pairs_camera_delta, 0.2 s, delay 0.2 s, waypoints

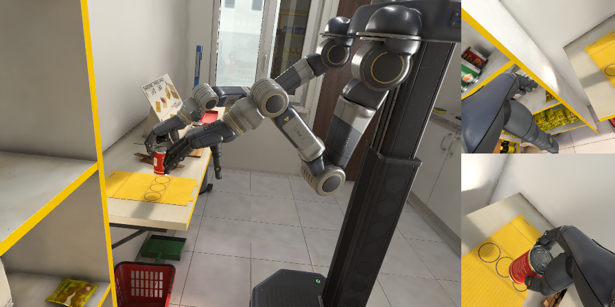R -226 2 945, -18 91 37, -97 -11 -20, 46, tips 15 17 124, 24 78 125, 6 78 125, -10 43 56, -22 42 51. L -84 38 662, -26 89 36, 96 20 20, 96, tips 15 12 123, 21 -106 124, 4 -106 125, -13 -107 122, -28 -104 102. Camera 1348, 9 -92 -39

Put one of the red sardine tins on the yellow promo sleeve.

R: position x=-13 y=+27 z=-35 rotation rx=-0.3 ry=-0.8 rz=-0.2 grip=-16 thumb thumb_x=+2 thumb_y=+20 thumb_z=-4 index index_x=-1 index_y=-10 index_z=-2 middle middle_x=+0 middle_y=-8 middle_z=-2 ring ring_x=+0 ring_y=+0 ring_z=+0 little little_x=+0 little_y=+0 little_z=+0 | L: position x=+0 y=+0 z=-1
